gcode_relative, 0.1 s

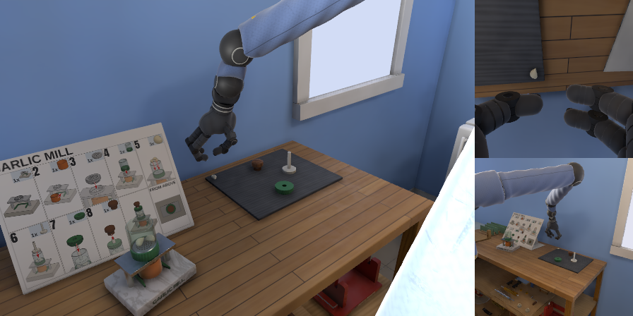R 922 46 125, 37 16 -92, -12 98 13, 24, tips 0 -24 158, 15 23 160, -15 23 160. Base. Camera 22 327 583, 82 -34 -45, -41 -91 -5

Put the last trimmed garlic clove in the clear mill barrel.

G91 G1 X10.7 Y-6.0 Z-5.7 A-2.2 B4.5 C0.9 S24.2
